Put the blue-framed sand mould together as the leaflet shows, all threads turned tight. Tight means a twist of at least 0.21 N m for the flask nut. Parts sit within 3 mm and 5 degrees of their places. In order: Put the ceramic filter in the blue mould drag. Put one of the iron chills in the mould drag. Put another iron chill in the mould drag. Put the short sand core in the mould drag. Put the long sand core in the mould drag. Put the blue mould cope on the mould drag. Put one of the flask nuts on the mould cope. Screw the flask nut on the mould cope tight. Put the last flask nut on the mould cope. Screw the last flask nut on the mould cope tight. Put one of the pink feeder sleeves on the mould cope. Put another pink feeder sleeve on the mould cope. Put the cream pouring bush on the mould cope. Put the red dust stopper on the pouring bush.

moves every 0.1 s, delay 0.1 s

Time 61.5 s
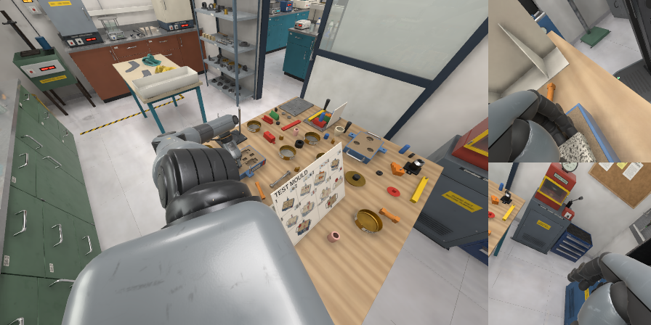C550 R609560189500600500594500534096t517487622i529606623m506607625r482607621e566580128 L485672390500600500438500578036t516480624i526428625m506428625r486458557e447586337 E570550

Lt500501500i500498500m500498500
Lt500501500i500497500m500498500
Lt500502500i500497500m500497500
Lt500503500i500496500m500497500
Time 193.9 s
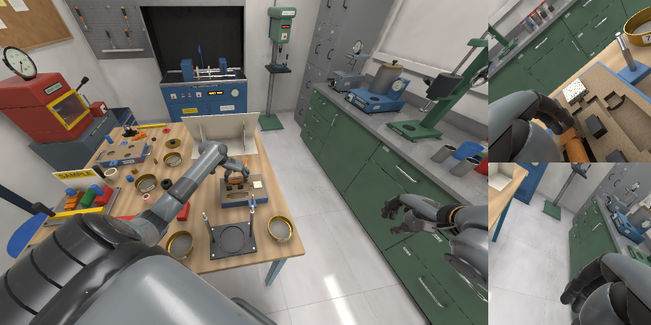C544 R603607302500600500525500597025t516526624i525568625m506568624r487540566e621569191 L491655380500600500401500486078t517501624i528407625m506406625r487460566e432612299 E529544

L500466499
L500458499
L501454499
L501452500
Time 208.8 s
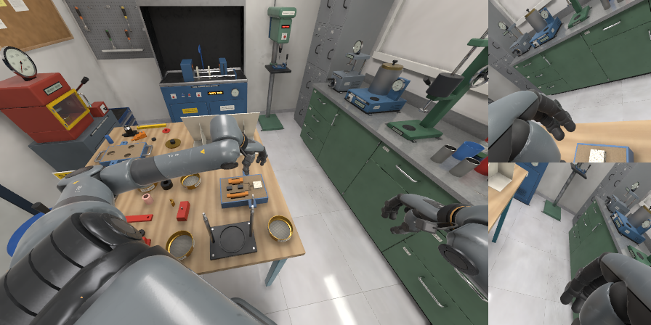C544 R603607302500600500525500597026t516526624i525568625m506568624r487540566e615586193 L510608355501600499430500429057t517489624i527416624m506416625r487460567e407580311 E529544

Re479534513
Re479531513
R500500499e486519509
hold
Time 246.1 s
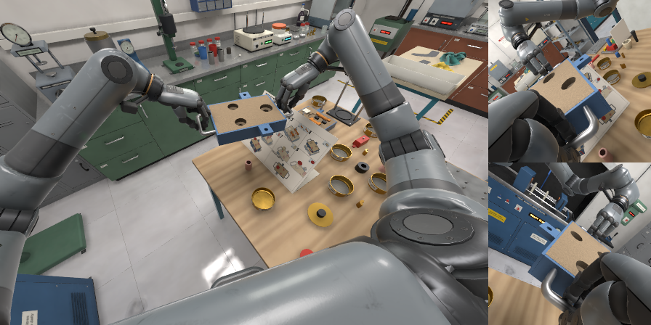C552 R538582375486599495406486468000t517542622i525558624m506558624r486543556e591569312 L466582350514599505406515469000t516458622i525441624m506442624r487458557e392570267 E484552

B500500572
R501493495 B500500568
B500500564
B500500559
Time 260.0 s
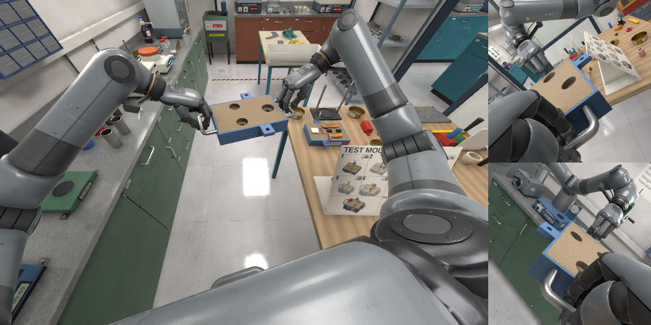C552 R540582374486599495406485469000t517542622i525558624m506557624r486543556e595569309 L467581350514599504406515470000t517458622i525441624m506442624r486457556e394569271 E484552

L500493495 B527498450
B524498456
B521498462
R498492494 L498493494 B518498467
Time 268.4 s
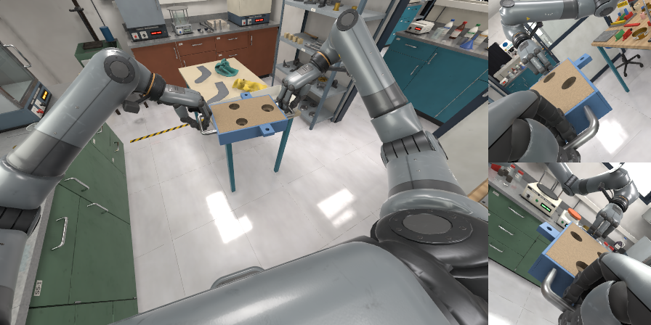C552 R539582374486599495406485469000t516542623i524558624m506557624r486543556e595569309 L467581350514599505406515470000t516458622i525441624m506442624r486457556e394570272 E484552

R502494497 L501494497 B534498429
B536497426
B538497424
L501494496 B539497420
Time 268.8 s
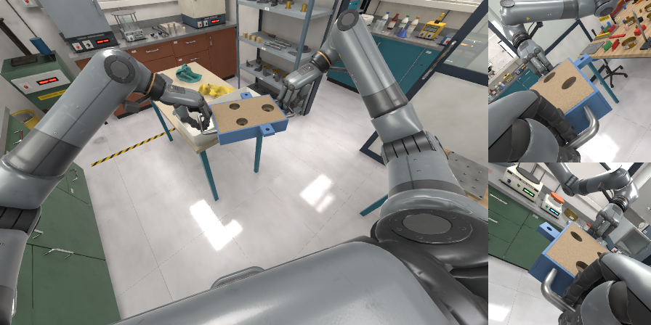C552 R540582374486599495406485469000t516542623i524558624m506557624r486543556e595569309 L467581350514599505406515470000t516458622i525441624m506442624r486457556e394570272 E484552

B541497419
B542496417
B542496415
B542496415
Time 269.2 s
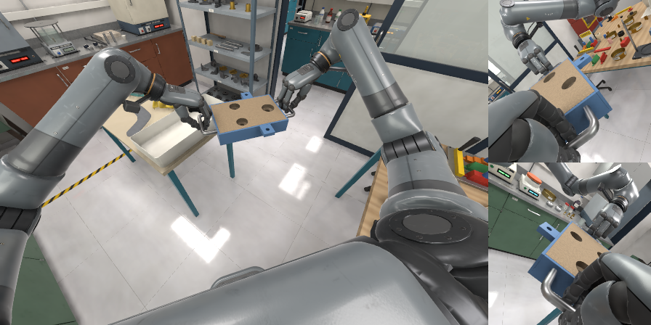C552 R540582374486599495406485469000t516542623i524558624m506557624r486543556e595569309 L468581350515599505406515470000t516458622i525441624m506442624r486457556e394570272 E484552

B543496417
B543496417
R501493496 B542496417
B541496419
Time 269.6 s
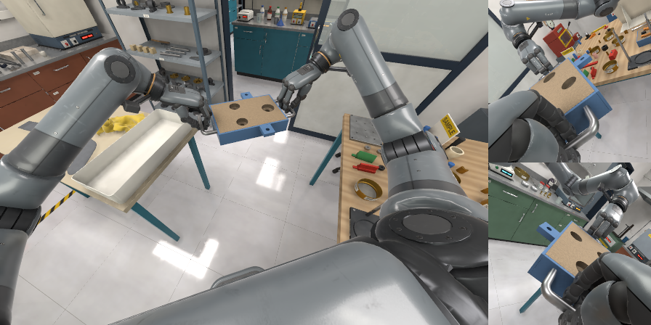C552 R540582374486599495406485469000t516542623i524558624m506557624r486543556e592569310 L467581350514599504406515470000t516458622i525441624m506442624r486457556e393570266 E484552

B541496422
B539496425
B538496428
B536497431
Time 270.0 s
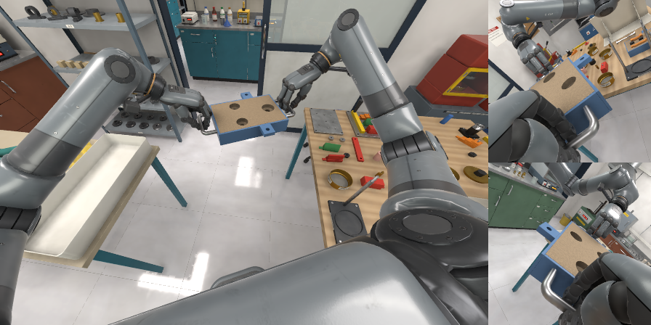C552 R540582374486599495406485469000t516542623i524558624m506557624r486543556e593569309 L467582350514599504406515470000t516458622i525441624m506442624r486457556e393570266 E484552

B534497436
B531497440
B529497444
R500493495 B527498449
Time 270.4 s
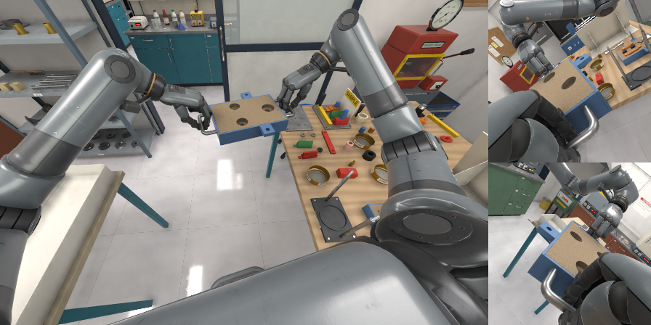C552 R540582374486599495406485469000t516542623i524558624m506557624r486543556e595569309 L467582350514599504406515470000t516458622i525441624m506442624r486457556e394570271 E484552

B524498456
B520498462
L498493494 B517498467
B515498473
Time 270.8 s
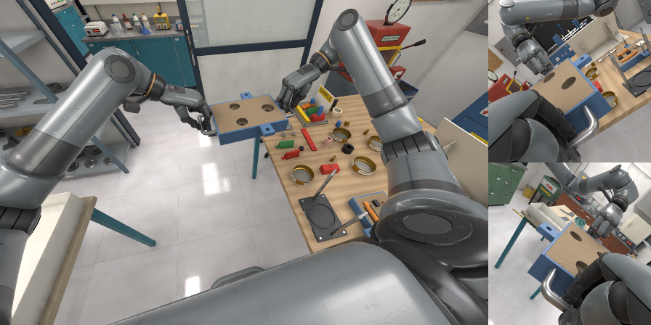C552 R539582374486599495406485469000t516542623i524558624m506557624r486543556e594569309 L467582350514599504406515470000t516458622i525441624m506442624r486457556e393569271 E484552

L498493494 B512499480
R499492495 B508499486
R498493496 B504499492
hold
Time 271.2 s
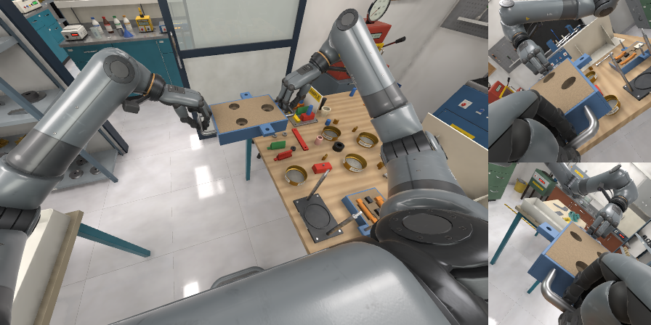C552 R539582374486599495406485469000t516542623i524558624m506557624r486543556e594569309 L467582350514599504406515470000t516458622i525441624m506442624r486457556e393570270 E484552

L498493494
hold
hold
hold
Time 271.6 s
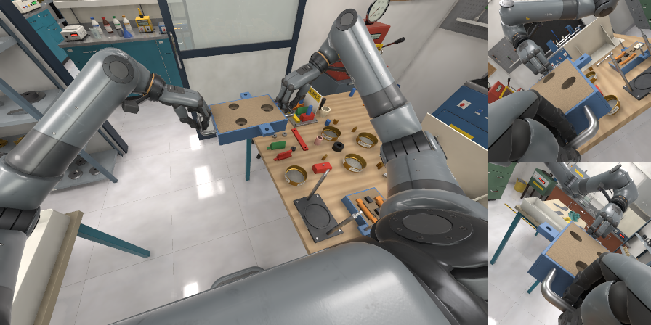C552 R539582375486599495406485469000t516542623i524558624m506557624r486543556e594569310 L467581350514599505406515470000t516458622i525441624m506442624r486457556e393570272 E484552

hold
hold
hold
hold
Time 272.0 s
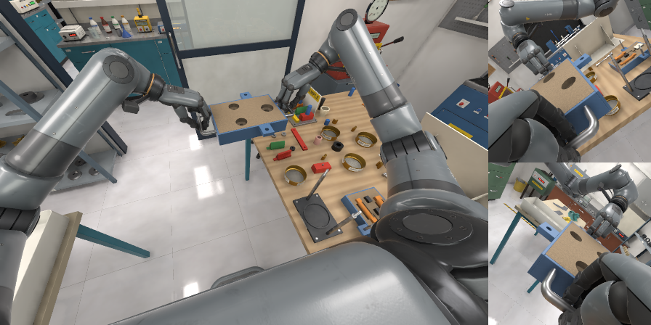C552 R539582375486599495406485469000t516542623i524558624m506557624r486543556e594569309 L467581350514599505406515470000t516458622i525441624m506442624r486457556e393570271 E484552

B501500500
B507500500
Lt505473486m500517489 B517500501
B527500504
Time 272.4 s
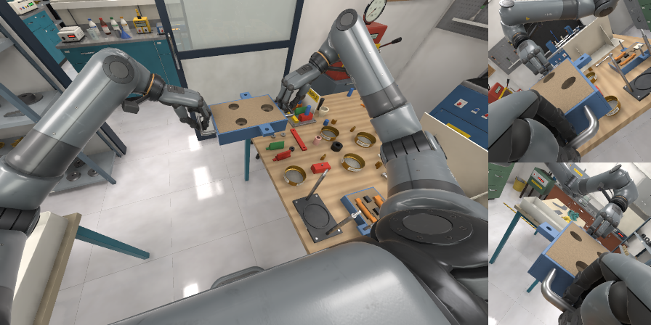C552 R539581375486599495406485469000t516542623i524558624m506557624r486543556e594569310 L467581350514599505406515470000t516458622i525441624m506442624r486457556e393570271 E484552

R500496502 B536501509
R498496502 B545501511
B552502510
B557502509
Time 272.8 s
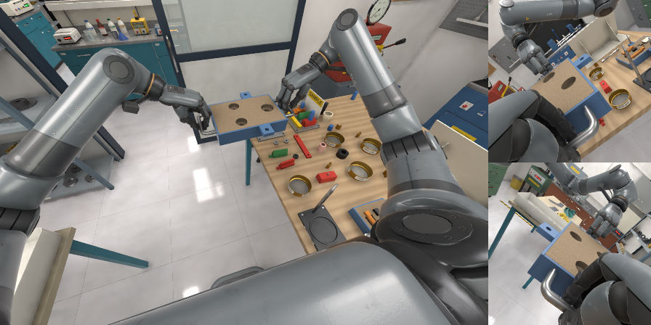C552 R539581375486599495406485469000t516542623i524558624m506557623r486543556e594569310 L467581350514599505406515470000t516458622i525441624m506442624r486457556e393570272 E484552

B560502508
B561502505
B560502504
B558502502
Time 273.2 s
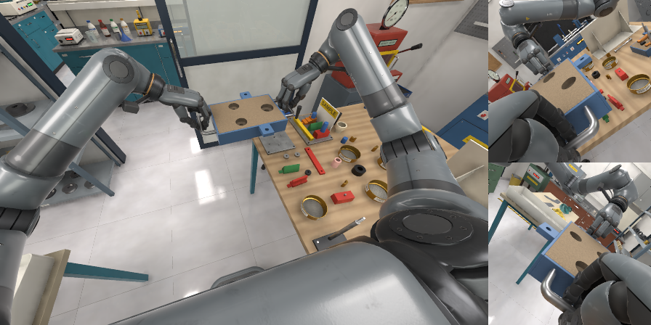C552 R539582374486599495406485469000t516542623i524558624m506557623r486543556e594569309 L467581350514599505406515470000t516458622i525441624m506442624r486457556e393570271 E484552

B554502501
B548502500
B540502499
B531501497
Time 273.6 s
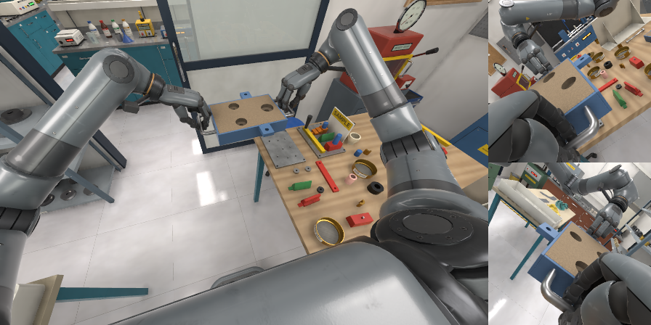C552 R539582374486599495406485469000t516542623i524558624m506557623r486543556e595569306 L467582350514599504406515470000t516458622i525441624m506442624r486457556e394569268 E484552

B522501496
B512501497
B504501496
Rm500486492 B500501493
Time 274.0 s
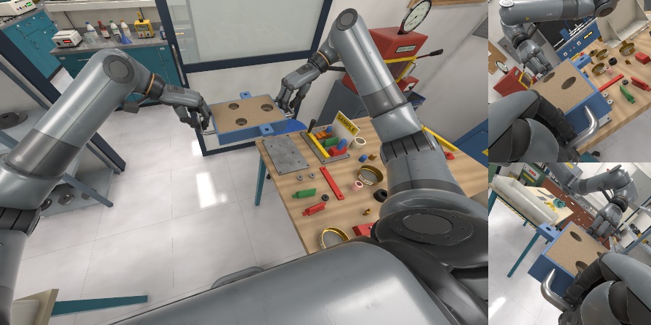C552 R539582374486599495406485469000t516542623i524558624m506557623r486543556e594569308 L467582350514599504406515470000t516458622i525441624m506442624r486457556e393569270 E484552

B499501487
B499501480
L501494498 B500501473
R503495498 B501501466
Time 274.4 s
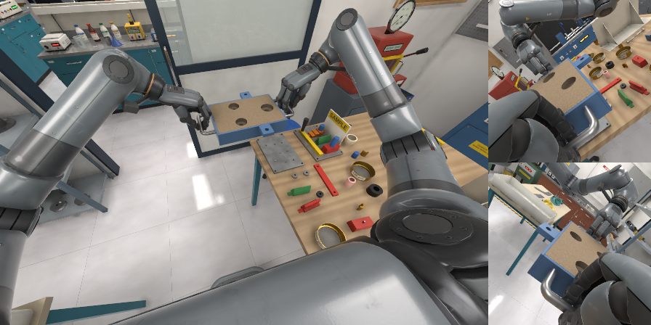C552 R539581375486599495406485469000t516542623i524558624m506557624r486543556e594569311 L467581350514599505406515470000t516458622i525441624m506442624r486457556e393570271 E484552

B500501459
B500501453
B500501447
L501493494 B500501442
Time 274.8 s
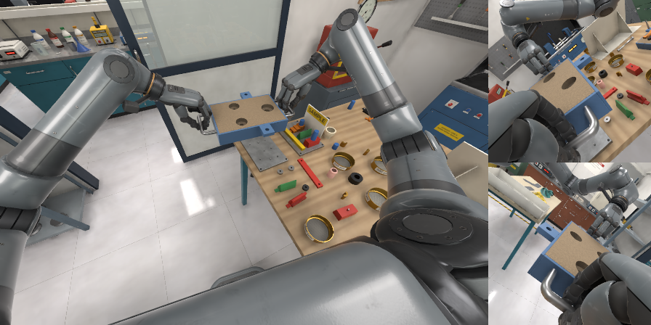C552 R539582374486599495406485469000t516542623i524558624m506557623r486543556e594569309 L467581350514599504406515470000t516458622i525441624m506442624r486457556e394570271 E484552

B500501437
R502494496 B500501433
L501494497 B501501429
B501501424
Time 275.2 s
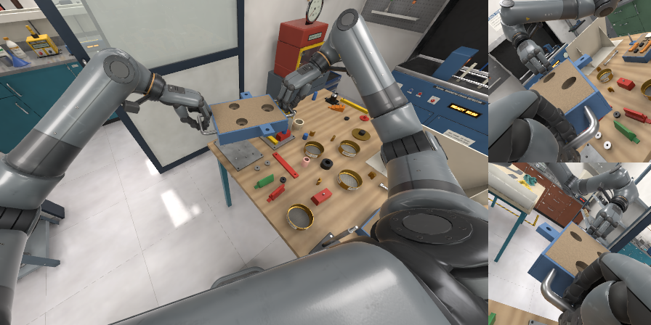C552 R539582374486599495406485469000t516542623i524558624m506557623r486543556e592569311 L467581350514599504406515470000t516458622i525441624m506442624r486457556e392570268 E484552

B500501421
B500501418
B501501417
R501492495 B501501416
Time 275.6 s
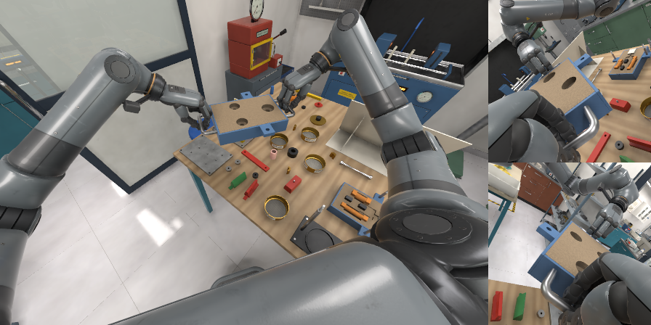C552 R539582374486599495406485469000t516542623i524558624m506557623r486543556e594569309 L467581350514599504406515470000t516458622i525441624m506442624r486457556e393570272 E484552

B500502415
B501502414
B501502415
B501502417
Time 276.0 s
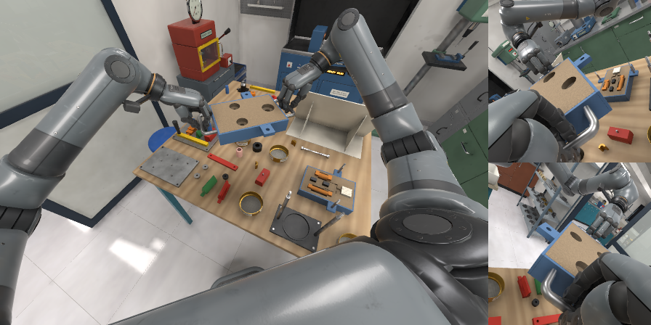C552 R539582374486599495406485469000t516542623i524558624m506557623r486543556e594569309 L467581350514599504406515470000t516458622i525441624m506442624r486457556e394570271 E484552

B501502418
B501502421
B501502424
B501502428
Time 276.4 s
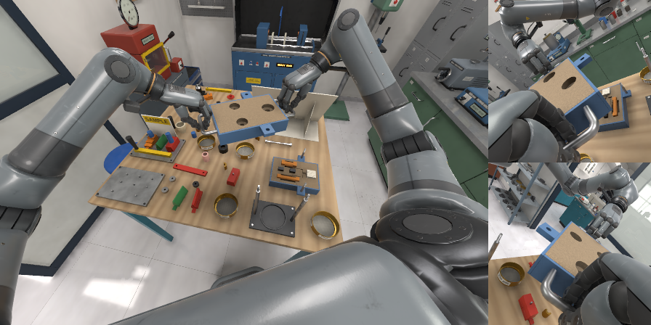C552 R539582374486599495406485469000t516542623i524558624m506557623r486543556e594569309 L467581350514599504406515470000t516458622i525441624m506442624r486457556e393570271 E484552

B501502431
B502502436
B502502441
B502502445
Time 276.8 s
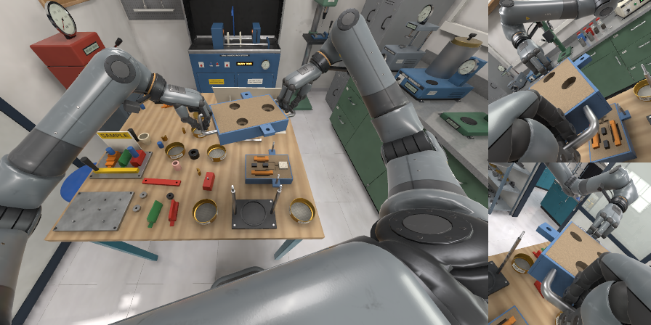C552 R539582374486599495406485469000t516542623i524558624m506557623r486543556e594569309 L467581350514599504406515470000t516458622i525441624m506442624r486457556e393570272 E484552

R498494496 B502502450
L498494495 B502502457
R499493496 B501502464
B501503470
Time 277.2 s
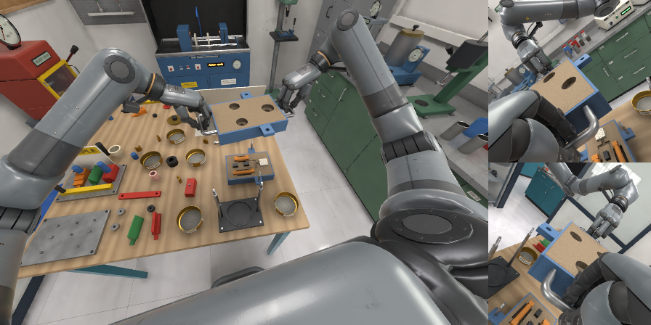C552 R539582374486599495406485469000t516542623i524558624m506557623r486543556e594569309 L467581350514599504406515470000t516458622i525441624m506442624r486457556e393570271 E484552

R499493496 B501503477
B501503484
R498494497 L497494496 B501503491
hold
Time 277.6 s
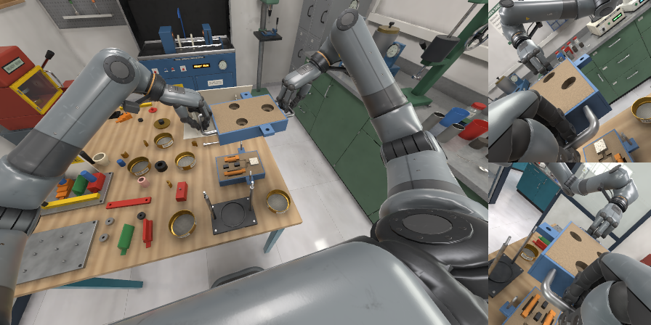C552 R539582375486599495406485469000t516542623i524558624m506557623r486543556e594569309 L467581350514599505406515470000t516458622i525441624m506442624r486457556e393570271 E484552

hold
hold
hold
hold
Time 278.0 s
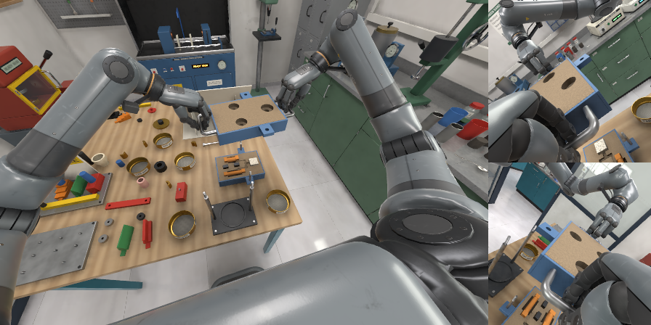C552 R539582375486599495406485469000t516542623i524558624m506557623r486543556e594569309 L467581350514599505406515470000t516458622i525441624m506442624r486457556e394570271 E484552

R500501497 L498501499500501500500 B500500500
R498511498500501500500 L496510502500502500500
R496523500500502500500 L494522504500502500500
R495528501501503500500 L492529506501502500500
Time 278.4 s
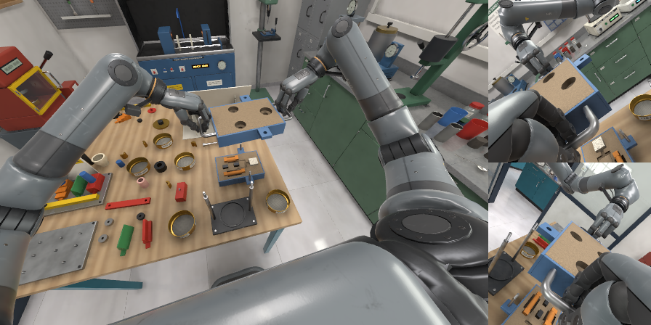C552 R538589375486599495406485470000t516542623i524558624m506557623r486543556e594572309 L465588352514599504405515472000t516458622i525441624m506442623r486457556e394572272 E484552

R494531501 L491532506501502500500
R495531500500502500500 L492532506501502500500
R495532500500503500500 L492532506501502500500
R495531500501503501500 L492532506501502500500
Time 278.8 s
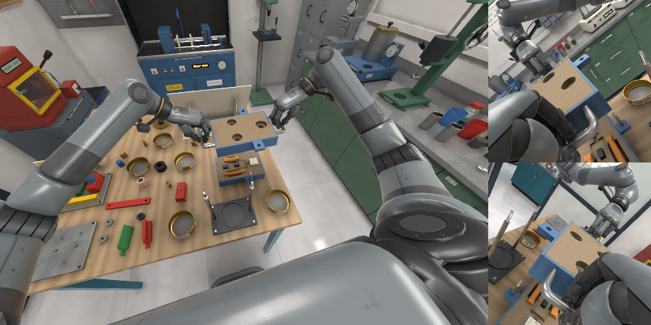C552 R535605377486599495405485474000t516542623i524558624m506557623r486543556e593578306 L462605356514599503404515475000t516458622i525441624m506442624r486457556e397578271 E484552

R495531500501502501500 L492532506501503500500
R496532501501502500500 L492532507501503500500
R496531501501503500500 L493532506501502500500
R496530500 L493531504501501500500
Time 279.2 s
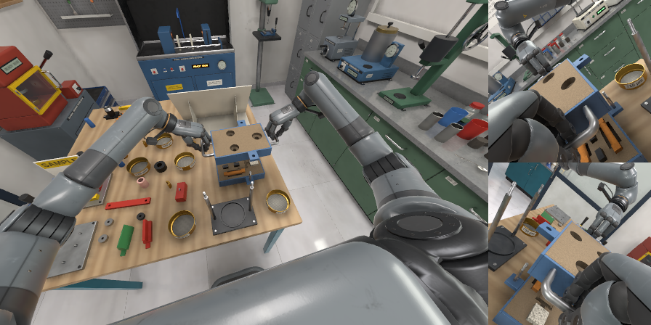C552 R533622378486599496404485477000t516542623i524558624m506557623r486543556e590584305 L459622360515599503403515479000t516458622i525441624m506442623r486457556e401582272 E484552

R498524499 L496524501501501500500
R500515498501501500500 L498516499
R501504497 L499505497
hold
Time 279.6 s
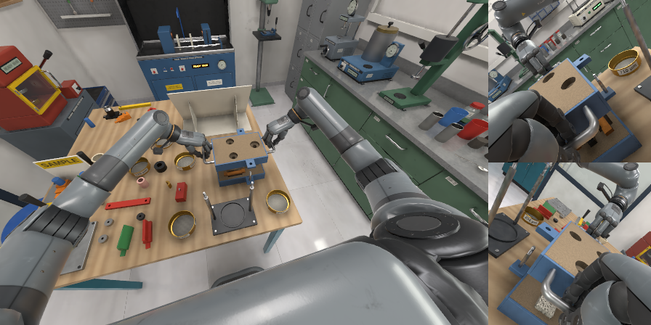C552 R532633379486599497403485479000t516542623i524558624m506557624r486543556e588588304 L458632362515599503403515480000t516458622i525441624m506442624r486457556e404585272 E484552

hold
R501498496 L499498496
R501506497 L499504496m500516491e499500499
R501510497 L500508496e501502499
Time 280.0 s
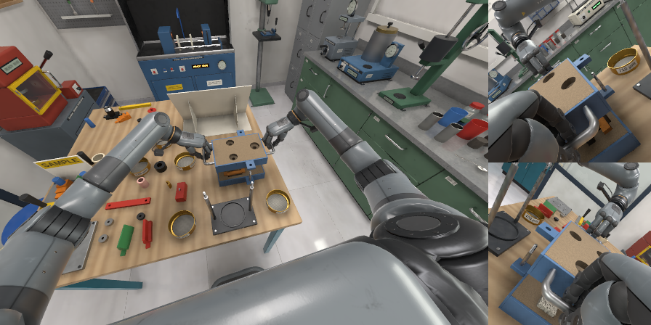C552 R532634379486599497403485479000t517542623i524558624m506557624r486543556e587588304 L458634362515599503403515480000t516458622i525441624m506442624r486457556e404586272 E484552

R501509497 L499508496e501503499
R502507496 L499507496e501503499
R501504496 L499504496e501502500
R502501497 L500501496e501501500
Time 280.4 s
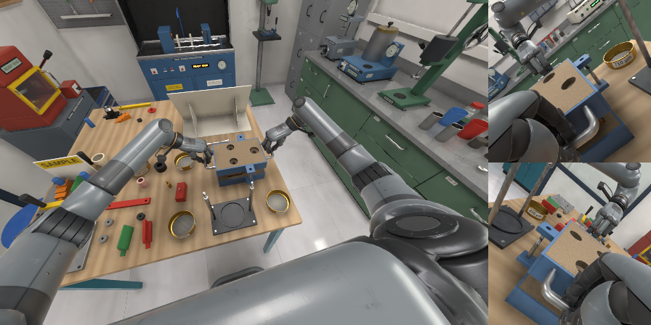C552 R532641378486599497403485479000t517542623i524558624m506557624r486543556e586590303 L458640361515599503403515480000t516458622i525441624m506442624r486457556e406588272 E484552

R502500497 L500500496e501501500
R501499498 L500500496e500501501
R501499498 L499499497e500501500
L499497497
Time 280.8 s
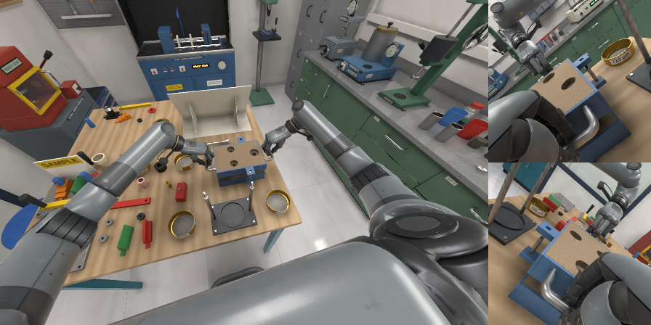C552 R532645378486599497403485479000t516542623i524558624m506557624r486543556e585591303 L458644361515599503403515480000t516458622i525441624m506442624r486457556e407589272 E484552

hold
hold
hold
R501498497 L499497496
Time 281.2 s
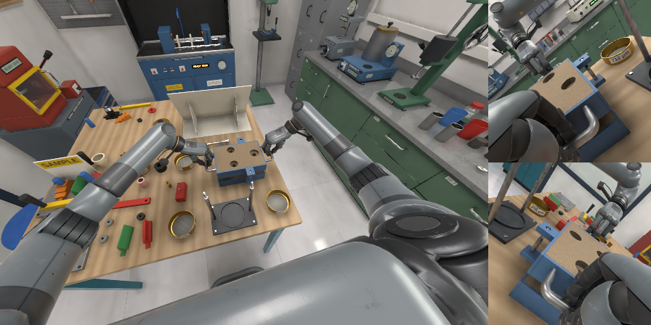C552 R532645378486599497403485479000t516542623i524558624m506557624r486543556e585591303 L458644361515599503403515480000t516458622i525441624m506442624r486457556e407589272 E484552

R501503497 L499503497
R501505497 L499506497
R502504498i498480491m500487493 L500504497
R502502498 L500502497
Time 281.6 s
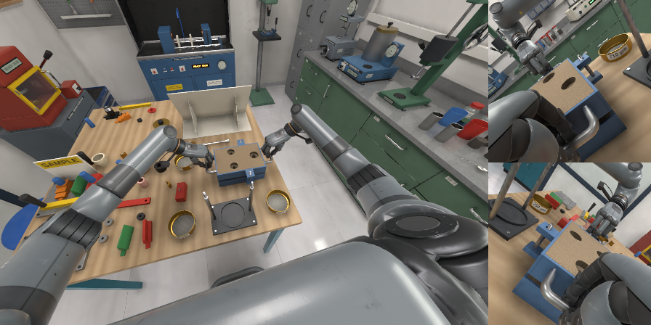C552 R532650378486599497403485479000t516542623i524558624m506557624r486543556e583592303 L458649361515599503403515480000t516458622i525441624m506442624r486457556e409590272 E484552

R501504498t504521491i499485494m500490495 L499505497t504479490i499513495m500513493
R500501497t501507497i500495498m500496498 L499501497t501493498i500504499m500505498
R501497497t500499500i500501500m500501500 L499496497500500500500t500501500i500499500m500499500
Rt500498500i500502500m500502500 Lt500502500i500498500m500498500
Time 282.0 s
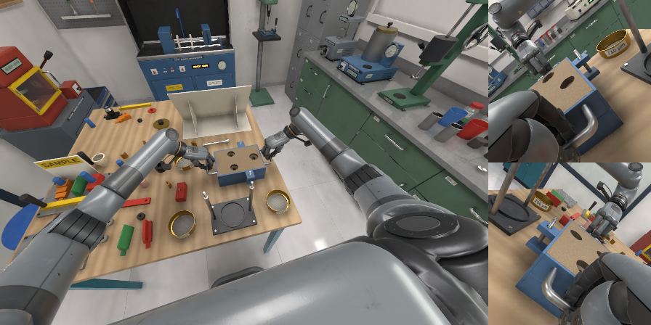C552 R532652379486599497403485479000t516542622i524558624m506557624r486543556e582593304 L458651362515599503403515480001t516458622i525440624m506442624r486457556e410591273 E484552

Rt500498500i500502500m500502500 Lt500502500i500498500m500498500
Rt500498500i500502500m500502500 Lt500502500i500499500m500499499
Rt500492500i500505500m500505499r500499502 Lt500507500i500495500m500496499r500501502
Rt501486500i501510500m500509499r500499505 Lt501513500i501492500m500493499r500501505
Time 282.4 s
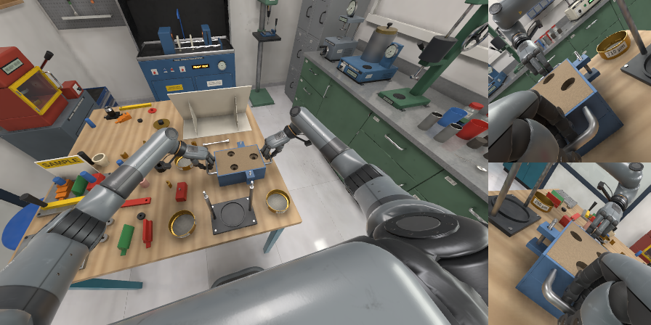C552 R532651379486599497403485478008t516538623i525562624m506562624r486543557e582593305 L458650362515599503403515480010t516462623i525436624m506436624r486457556e409591273 E484552

Rt500488501i501509500m500510500r500499505 Lt501512501i501492500m500493500r500501506
Rt500493501i500504501m500505501r500499505 Lt500507501i500497500m500497500r500501505
Ri500498500m500502501r500499505 Li500502500m500501500r500501505
Rr500499504 Li500504500r500501504
